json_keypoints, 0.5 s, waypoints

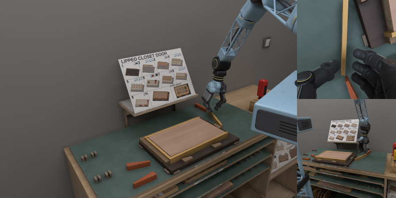R 649 -441 943, 8 9 -99, 64 76 12, 24, tips 0 -25 176, 30 23 178, 0 23 178, -30 23 178. Base. Camera -25 807 1610, 64 -65 -40, -72 -69 -5
{"arm": {"points": [639.3, -452.1, 1061.8, 634.3, -457.7, 940.0, 662.8, -424.0, 945.3], "thumb": [0.0, -25.1, 175.7], "index": [30.3, 22.5, 177.7], "middle": [0.0, 22.7, 177.7], "ring": [-30.3, 22.9, 177.7]}, "base": [0.0, 0.0, 0.000]}

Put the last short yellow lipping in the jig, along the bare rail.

{"arm": {"points": [639.6, -449.8, 1021.5, 632.7, -457.2, 899.9, 660.9, -423.5, 904.2], "thumb": [0.0, -25.1, 175.2], "index": [30.3, 22.6, 177.6], "ring": [-30.3, 22.8, 177.8]}, "base": [0.1, 0.0, 0.000]}
